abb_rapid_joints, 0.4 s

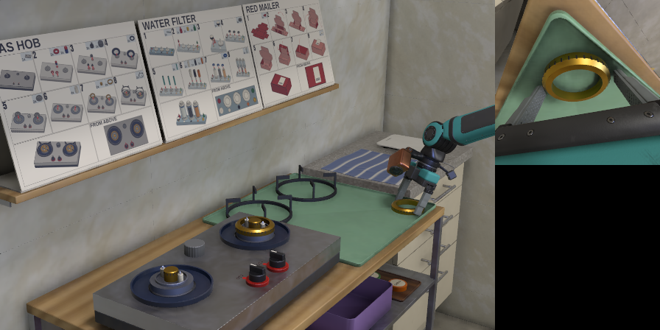R joints 23 -8 125 27 57 -84, 564 -118 20, 28 30 -91, -73 68 0, 110. Camera -75 1906 831, 49 -81 -31, -86 -51 0
MoveAbsJ [22.8,-7.5,124.6,27.2,57.1,-83.6], vmax, fine, tool0;
g_MoveTo 110.0;

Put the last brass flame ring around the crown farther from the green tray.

MoveAbsJ [22.8,-7.5,124.6,27.2,57.2,-83.6], vmax, fine, tool0;
g_MoveTo 88.8;
